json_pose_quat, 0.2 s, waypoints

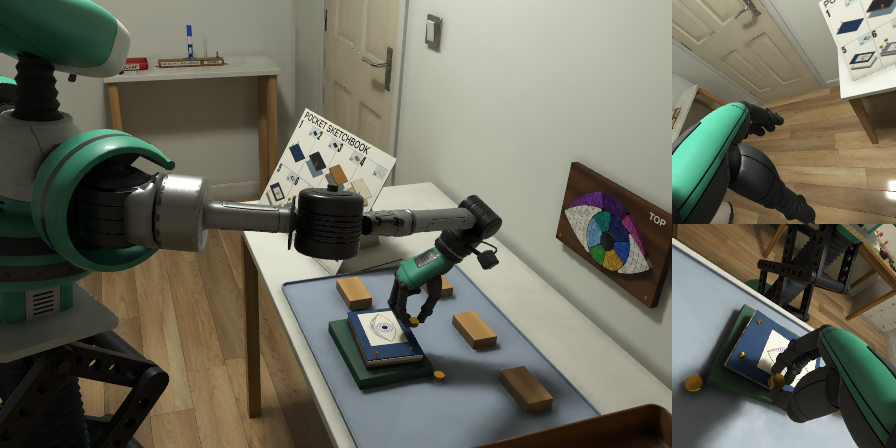R 497 -426 87, 2 0 -100, -80 60 -1, 10, tips 15 35 123, 25 62 125, 6 58 124, -10 42 56, -22 42 51. L 383 457 387, 0 0 -100, -100 0 0, 96, tips 15 12 123, 21 -106 124, 4 -106 125, -13 -107 122, -28 -104 102. Base. Camera -329 -978 771, 66 60 -45, 69 -72 3
{"right": {"position": [0.497, -0.426, 0.087], "rotation": [0.009, -0.447, 0.894, -0.002], "gripper": 0.010, "thumb": [0.015, 0.035, 0.123], "index": [0.025, 0.062, 0.125], "middle": [0.006, 0.058, 0.124], "ring": [-0.010, 0.042, 0.056], "little": [-0.022, 0.042, 0.051]}, "left": {"position": [0.383, 0.457, 0.387], "rotation": [0.000, -0.707, 0.707, -0.001], "gripper": 0.096, "thumb": [0.015, 0.012, 0.123], "index": [0.021, -0.106, 0.124], "middle": [0.004, -0.106, 0.125], "ring": [-0.013, -0.107, 0.122], "little": [-0.028, -0.104, 0.102]}, "base": [0.000, 0.000, 0.000]}

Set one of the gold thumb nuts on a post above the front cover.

{"right": {"position": [0.469, -0.454, 0.085], "rotation": [0.004, -0.643, 0.765, -0.002], "gripper": 0.000, "thumb": [0.018, 0.056, 0.115], "index": [0.021, 0.048, 0.120], "middle": [0.005, 0.051, 0.120], "ring": [-0.009, 0.041, 0.057], "little": [-0.021, 0.042, 0.051]}, "left": {"position": [0.383, 0.457, 0.386], "rotation": [0.000, -0.707, 0.708, 0.000]}, "base": [0.000, 0.000, 0.001]}
